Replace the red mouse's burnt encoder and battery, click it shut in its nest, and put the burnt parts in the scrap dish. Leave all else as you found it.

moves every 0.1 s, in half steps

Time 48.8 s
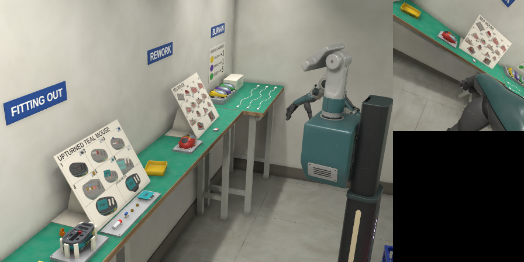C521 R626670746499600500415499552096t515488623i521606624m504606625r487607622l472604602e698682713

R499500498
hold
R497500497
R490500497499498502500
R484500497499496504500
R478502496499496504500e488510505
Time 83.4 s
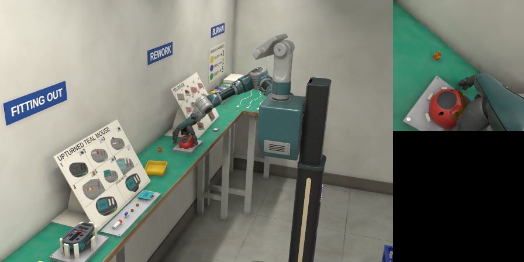C521 R492713778506600497406507534096t515488623i524606624m506606626r490540566l478539560e584634801

hold
Rt500508502i500497501m500498500
Rt500513502i500492501m500492500
Rt500516501i500489501m500489500
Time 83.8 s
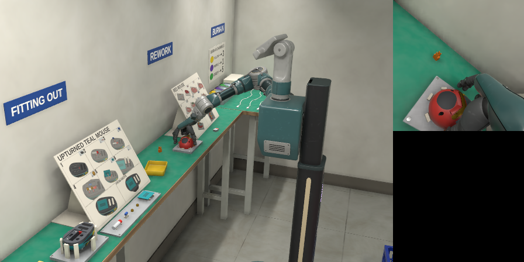C521 R492713778506600497406507534088t515497625i524599626m506601626r490540566l478539560e584634801

Rt500511500i500488500m500489500
Rt500497500i500489500m500489500
R501500498i500489500m500488500
Ri500501500m500488500
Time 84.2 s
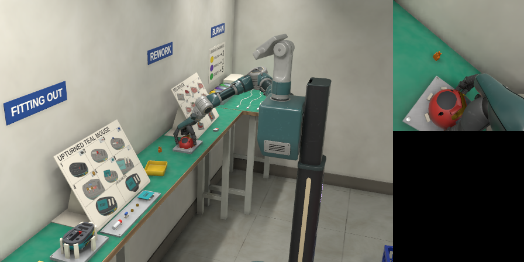C521 R491713778506600497406507534077t515495624i524588626m506587626r490540566l478539560e584634801

Rt500511501i499498500m500499499l501500499
Rt501529500i499490500m500492498r500501498l501501498
Rt502544496i499481499m500484496r500500497l501500497
Rt502545495i499478499m500479496r500500497l501500497
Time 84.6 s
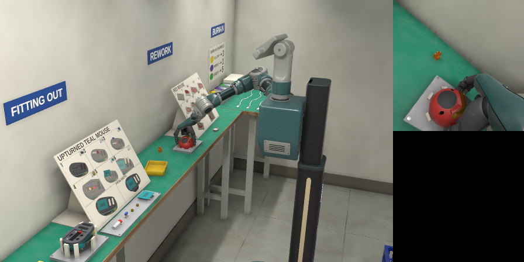C521 R492713778506600497406507534073t515500625i524588626m506588625r490541564l479539558e584634801

Rt503545494i498477498m500478496r500500497l501500497
Rr500500497
Rm500479495l500500498
Rr500501497l500500498
hold
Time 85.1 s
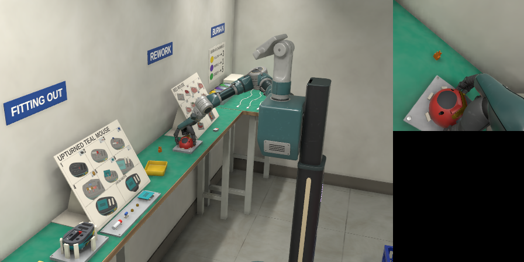C521 R492714778507600497406507534072t515500625i524588626m506586625r490540560l479539554e584634801

Rr500501497l500501498
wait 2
Rr500501499l500501499
hold
R501494498
R501490498r499501499l500501499
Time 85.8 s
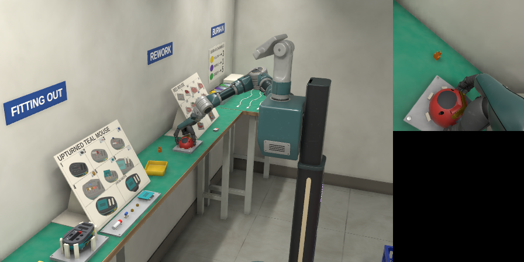C521 R492713778507600497406508534072t515500625i524588626m506586625r490542556l478541551e584634801

R501486498
R501482498
R501478498501502502500
R504484499t502542493i498480498m499491499
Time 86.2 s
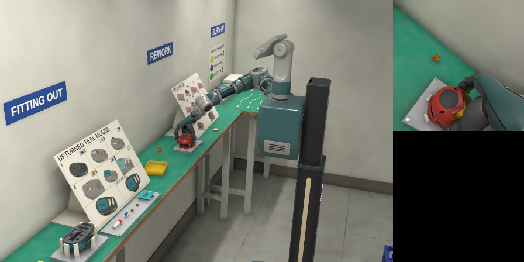C521 R492710778506600497406507534063t517503625i523584625m506577623r489543555l478542551e584633801

R502480501500500500500
R502464501
R502444499
R503436497e515480500
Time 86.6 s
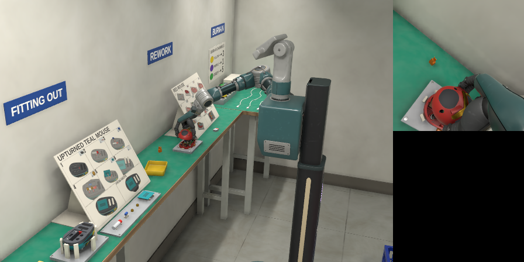C521 R492703778506600497406507534063t517504625i523585625m506578624r489543555l478542551e587632801

R501456496e505480497
hold
Rt499541493i499479498m500491498
hold
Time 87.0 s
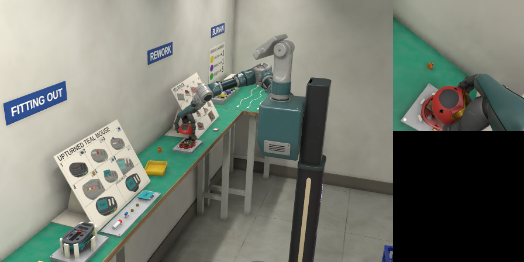C521 R492698778506600497406507534063t517504625i523585625m506578624r489543555l478542551e588629801

hold
hold
hold
R499498496
hold
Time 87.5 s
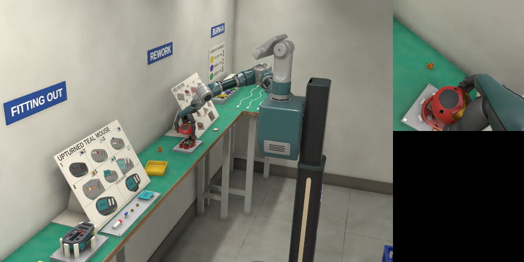C521 R492698778506600497406507534062t517504625i524585625m506578624r489543555l478542551e587629801

hold
hold
R496500465502500501500t497533496i499486500m500495500
R490500428504500501500t496527498i500489500m500499500
R485500404506498502500t496522498i500491500m501500500
